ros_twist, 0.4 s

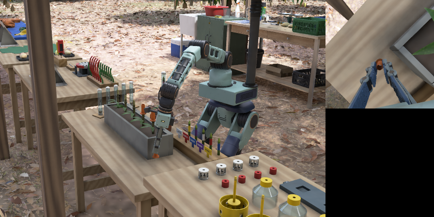R 699 190 784, 15 -14 -98, -70 -71 -1, 18. Camera 1863 1502 1550, -64 -70 -31, -74 67 1

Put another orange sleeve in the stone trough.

twist: {linear: {x: -0.008, y: 0.002, z: 0.010}, angular: {x: 0.00, y: 0.00, z: 0.00}}
gripper: {position: 0.015}
